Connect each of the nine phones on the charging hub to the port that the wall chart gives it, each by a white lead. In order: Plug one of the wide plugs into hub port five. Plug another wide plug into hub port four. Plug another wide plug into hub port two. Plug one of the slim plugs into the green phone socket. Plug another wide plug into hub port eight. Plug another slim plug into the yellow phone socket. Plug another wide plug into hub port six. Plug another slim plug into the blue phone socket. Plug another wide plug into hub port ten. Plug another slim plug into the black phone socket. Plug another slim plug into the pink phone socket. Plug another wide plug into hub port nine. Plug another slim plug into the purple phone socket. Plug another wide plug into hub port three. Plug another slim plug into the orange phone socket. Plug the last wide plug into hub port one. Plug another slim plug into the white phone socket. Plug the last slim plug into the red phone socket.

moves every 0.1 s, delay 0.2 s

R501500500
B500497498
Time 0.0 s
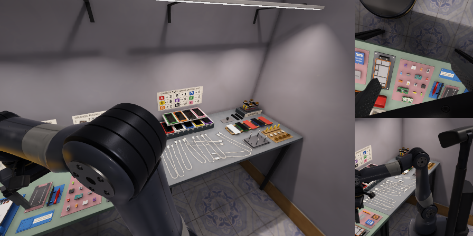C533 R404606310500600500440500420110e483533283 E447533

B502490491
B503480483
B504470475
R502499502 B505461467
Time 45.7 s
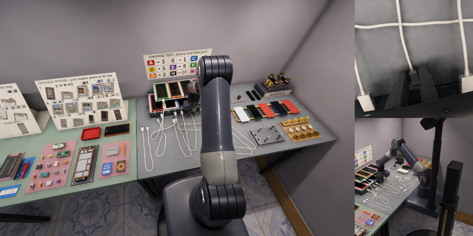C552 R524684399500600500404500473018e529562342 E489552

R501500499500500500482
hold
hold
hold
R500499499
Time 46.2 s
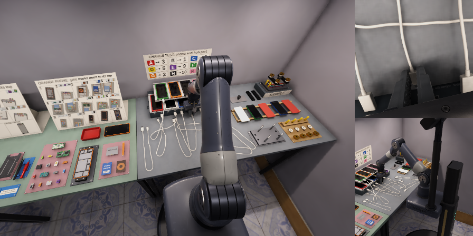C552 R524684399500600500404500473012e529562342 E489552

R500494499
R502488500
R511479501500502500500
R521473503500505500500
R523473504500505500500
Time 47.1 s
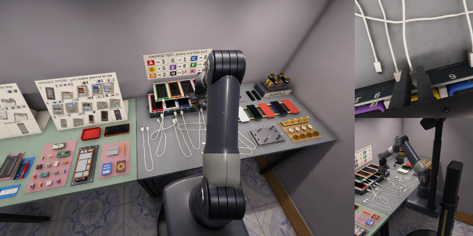C552 R534670401500600500402500480011e534556336 E489552

hold
R502499502
R503499505
R502499505
R500500504
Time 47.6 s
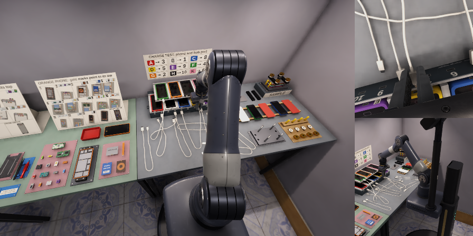C552 R534669402500600500402500480011e534556337 E489552

R499500506
R499500507
R499500508
R498500510
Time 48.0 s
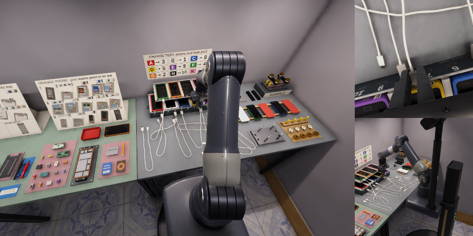C552 R535669404500600499402500480011e534558338 E489552

R498500508
R499500507
hold
hold
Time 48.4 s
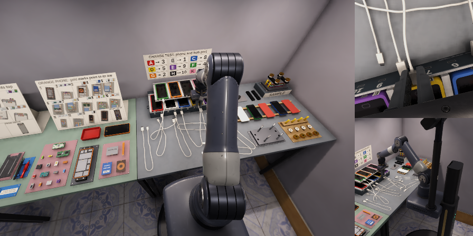C552 R534669406500600498402500480011e534559340 E489552

R500500502
R500500499
R500500498
R500500498
hold
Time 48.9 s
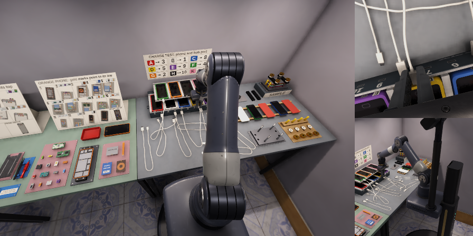C552 R535669405500600499402500480011e534558339 E489552

hold
R500500498500500500512
hold
hold
hold
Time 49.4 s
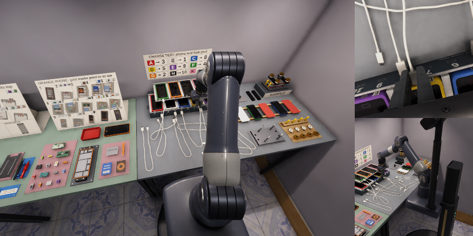C552 R535669405500600500402500480013e534558338 E489552

R503494499500499500500
R507484496500498500500
R514482492500496500500
R521490488500493500500
